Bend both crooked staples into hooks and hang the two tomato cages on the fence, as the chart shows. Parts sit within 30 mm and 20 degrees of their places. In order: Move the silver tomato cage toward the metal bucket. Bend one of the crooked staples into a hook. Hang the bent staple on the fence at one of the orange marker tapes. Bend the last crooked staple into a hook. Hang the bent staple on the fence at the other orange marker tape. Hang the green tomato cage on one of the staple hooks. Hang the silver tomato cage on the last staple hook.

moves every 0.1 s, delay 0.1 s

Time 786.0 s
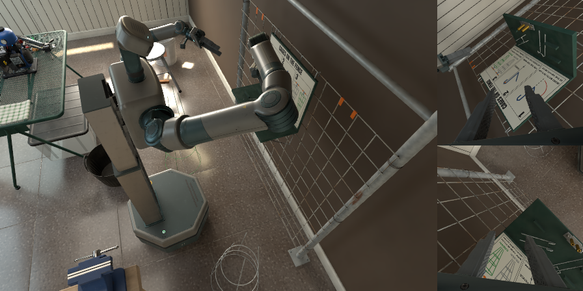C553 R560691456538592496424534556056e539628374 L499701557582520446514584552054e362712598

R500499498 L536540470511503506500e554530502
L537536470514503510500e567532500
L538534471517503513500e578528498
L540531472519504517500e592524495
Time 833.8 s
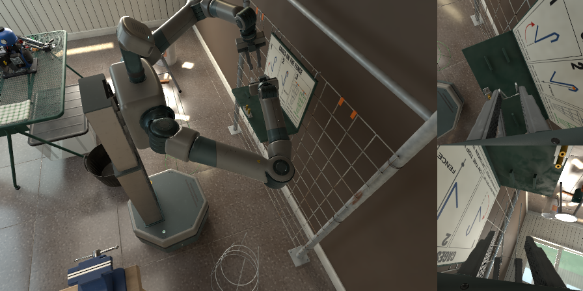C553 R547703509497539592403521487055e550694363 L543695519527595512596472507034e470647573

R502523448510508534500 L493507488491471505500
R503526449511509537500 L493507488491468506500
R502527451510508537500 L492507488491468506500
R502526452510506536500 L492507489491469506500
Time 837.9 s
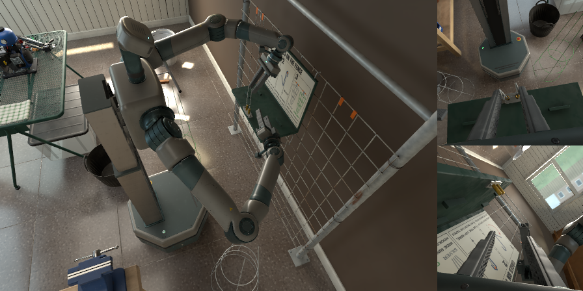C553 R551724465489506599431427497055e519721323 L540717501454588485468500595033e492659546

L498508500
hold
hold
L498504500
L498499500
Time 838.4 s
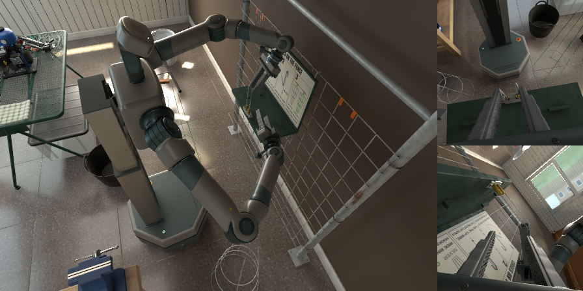C553 R551724465489506599431427497055e519722323 L540717501454587485468499595033e493659545

L495494499500500496500
L491490498502500492500
L486490496503500488500
L483491496505500486500
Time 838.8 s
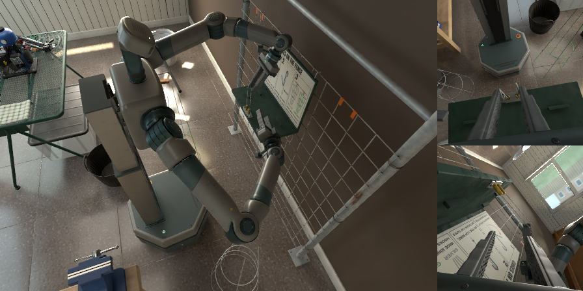C553 R551724466489506599431427497055e519722323 L539716501459590487468500595033e491657548

L483495496504500487500
L487496497503500489500
L492498498
L496498499501500497500
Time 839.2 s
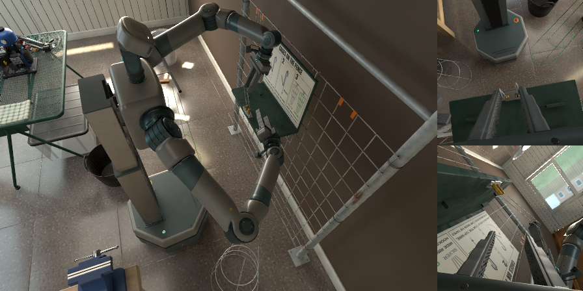C553 R551724465489506599431427497055e519721323 L534714499471595491468499595033e485650555

hold
hold
hold
hold
hold
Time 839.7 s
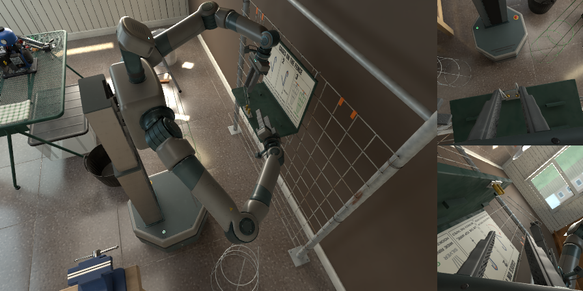C553 R551724465489506599431427497055e519721323 L534714499474596492468499595033e484649556

L498500501
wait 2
L500500502499499502500
L502501503498499504500e505505494
L506502504497499507500
L509503504496498509500
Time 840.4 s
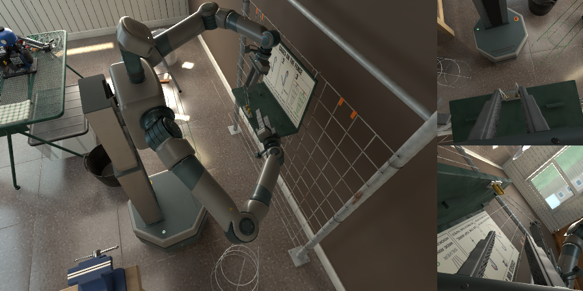C553 R551724465489506599431427497055e519721323 L534714499473596492468499595033e484650556

L511504505496498510500
L510504505496498511500
L508503505496498509500
L506502504497499507500
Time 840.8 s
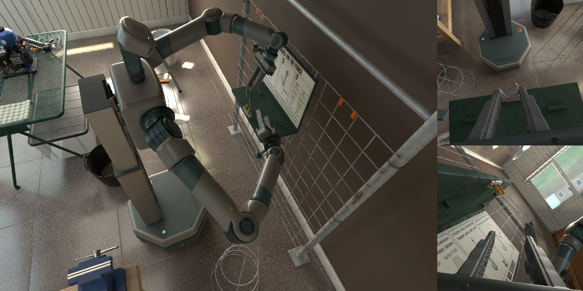C553 R551724465489506599431427497055e519721323 L538716501461591486466500594033e488655551

L503503502
L500504501
L499507501
L498509501500500500500
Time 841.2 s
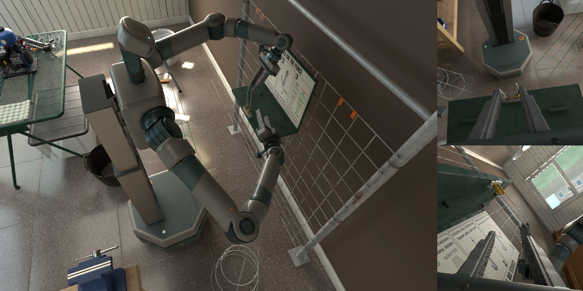C553 R551724465489506599431427497055e519721323 L540717502456588483465501594033e491658548

L498511501
L498512500
hold
L499511501
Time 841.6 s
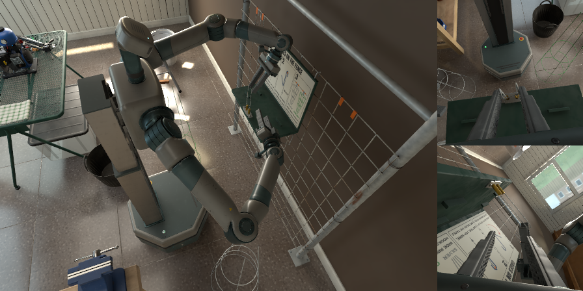C553 R551724465489506599431427496055e519721323 L540717502455588482465501594034e492659547

L498511501500500499500
L498511501
hold
hold
L498506500
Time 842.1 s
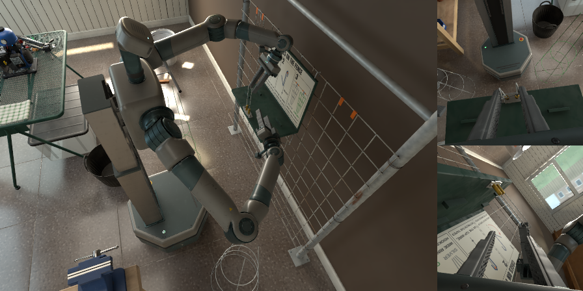C553 R551724465489506599431427497055e519722323 L540718502455587483465500594033e492660547

L497501500500500498500
L494497499501500495500
L491493498502500492500e489483514
L486491497504500488500e483478521
L483491496505500486500e480476523
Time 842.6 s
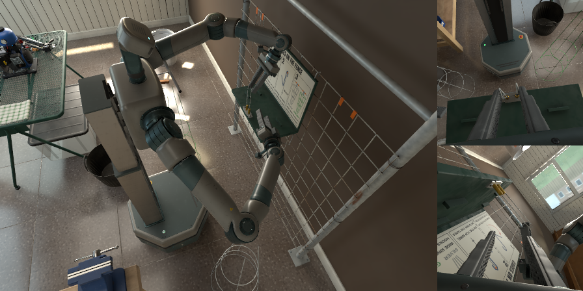C553 R551724466489506599431427497055e519722323 L539717501458589484465500594033e490657550

L484494496504500486500
L487496496503500489500
hold
L496499499501500497500
